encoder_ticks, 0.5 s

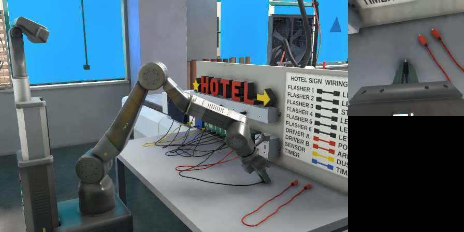R joints 34 42 70 27 40 -47, 615 -367 877, 57 -4 -82, -7 -100 0, 12. Torso joints 337. Base. Camera -210 -1261 1383, 44 87 -21, 89 -45 -2
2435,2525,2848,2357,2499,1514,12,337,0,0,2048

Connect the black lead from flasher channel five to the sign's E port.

2423,2475,2851,2326,2537,1561,0,337,0,0,2048
